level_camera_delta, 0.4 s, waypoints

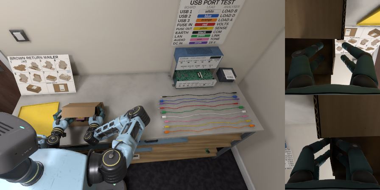R -270 888 532, -5 23 97, -100 -3 -5, 0, tips 19 -10 130, 19 4 129, -19 6 130, -19 -7 131. L -475 887 501, -6 25 97, -100 1 -7, 43, tips 19 30 131, 19 -30 131, -19 -30 131, -19 30 131. Base. Camera 1849, 2 80 60, 100 -3 0

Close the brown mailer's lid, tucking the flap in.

R501503500499501498500t500505498i500484490m500491496r500517491 L450488459497495494501t500500500i500500500m500500500r500501500 B500500500
